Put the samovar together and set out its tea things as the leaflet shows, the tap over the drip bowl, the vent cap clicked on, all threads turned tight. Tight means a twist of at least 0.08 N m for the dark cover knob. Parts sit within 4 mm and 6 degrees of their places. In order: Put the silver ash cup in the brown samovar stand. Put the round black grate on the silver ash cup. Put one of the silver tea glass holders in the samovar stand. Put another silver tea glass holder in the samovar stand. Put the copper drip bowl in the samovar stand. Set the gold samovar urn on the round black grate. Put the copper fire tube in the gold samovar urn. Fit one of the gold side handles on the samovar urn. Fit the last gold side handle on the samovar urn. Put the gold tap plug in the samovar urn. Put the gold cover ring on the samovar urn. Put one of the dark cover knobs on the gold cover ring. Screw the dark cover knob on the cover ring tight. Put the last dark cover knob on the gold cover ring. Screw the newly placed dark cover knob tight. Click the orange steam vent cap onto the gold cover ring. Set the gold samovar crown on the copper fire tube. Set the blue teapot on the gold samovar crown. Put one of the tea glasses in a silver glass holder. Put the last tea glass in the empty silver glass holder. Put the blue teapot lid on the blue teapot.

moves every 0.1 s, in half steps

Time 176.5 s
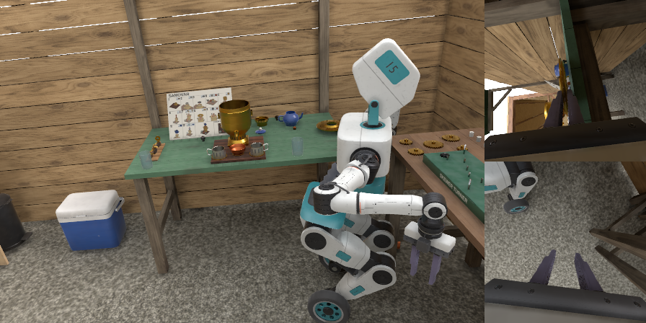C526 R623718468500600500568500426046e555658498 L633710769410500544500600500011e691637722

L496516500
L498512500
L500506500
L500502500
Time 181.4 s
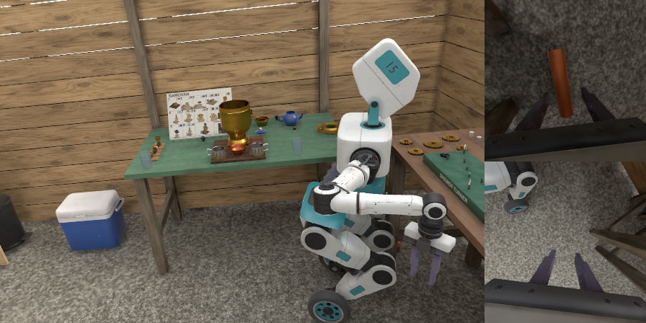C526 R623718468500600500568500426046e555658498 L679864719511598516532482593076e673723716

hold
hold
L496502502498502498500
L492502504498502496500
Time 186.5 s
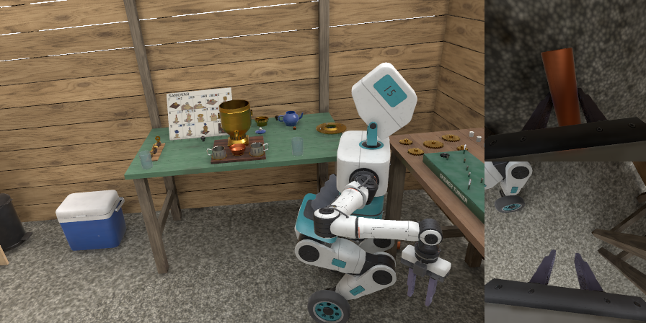C526 R623741468500600500568500426046e555680498 L677897722519597513532481593058e659757709

hold
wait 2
L500496500
L500490500
L502478502
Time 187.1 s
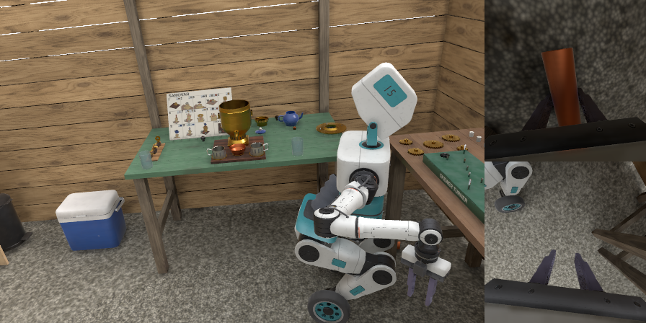C526 R623741468500600500568500426046e555680498 L677897722519597513532481593058e660756710

L502470502
L502462502
L502462502
L500470500
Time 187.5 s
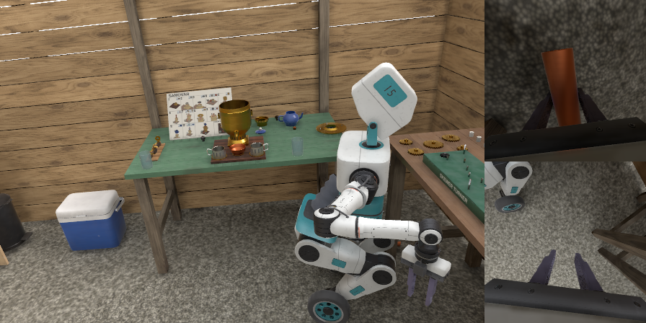C526 R623741468500600500568500426046e555680498 L677890722519597514532481593058e664749718

L498480500
L502488500
hold
hold
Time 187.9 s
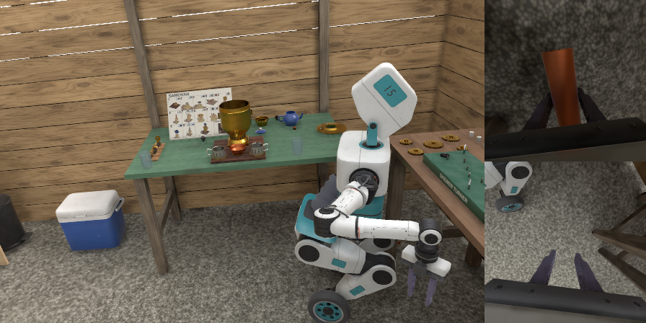C526 R623741468500600500568500426046e555680498 L677887722518597513532481593058e665747721

hold
R498498500 L500496500
R498494500e500492500 L500490500e504492500
R500486500e500484500 L500482500500500498500e504484500
R500480500e500478500 L500476498e500476500
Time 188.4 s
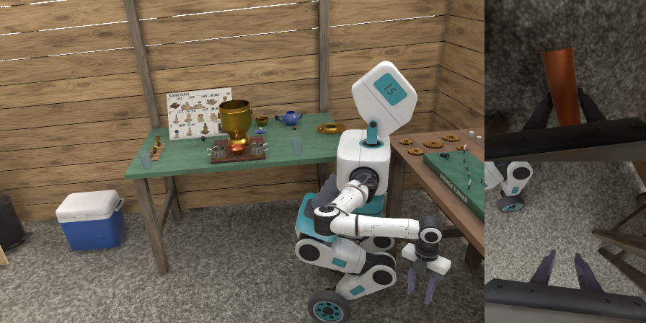C526 R623739468500600500568500426046e555679498 L677885722519597514532481593058e666745720

R500474500e500472500 L498470498e498472502
R500468500e500464500 L500464500e498464502
R500460500e500460500 L502456502e500458504
R500454500e500460500 L502450502e502452508
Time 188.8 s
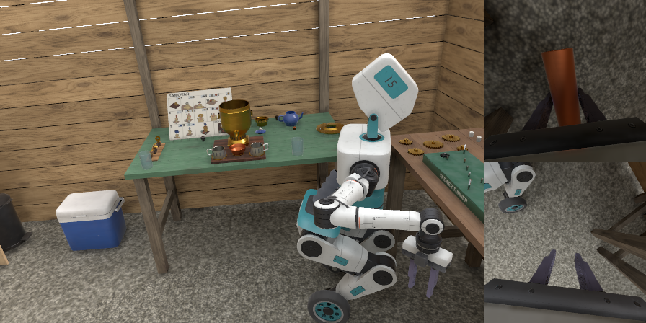C526 R623731468500600500568500426046e555672498 L677877722519597513532481593058e666738720

R500452498e502460498 L500448500e502450510
R500454498e502460500 L500452498e502452508
R500460500e500462500 L502456500e500456504
R500462500e500460500 L502458500e498458502
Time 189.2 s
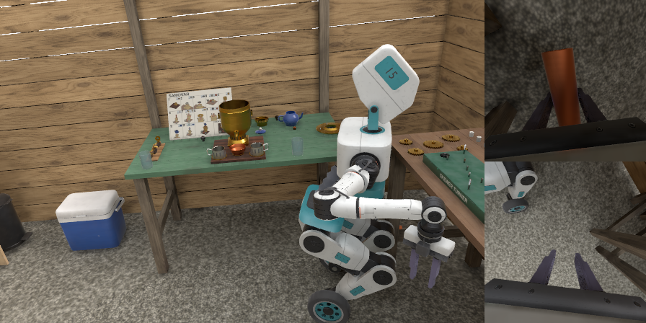C526 R623721468500600500568500426046e555663498 L677867722519597513532481593058e666728722

R500462500e500458500 L500458500e498458502
R500460500e500460500 L500456500e500458504
R500462500e500462500 L502458500e500458502
R500460500e500460500 L502456500e500458502
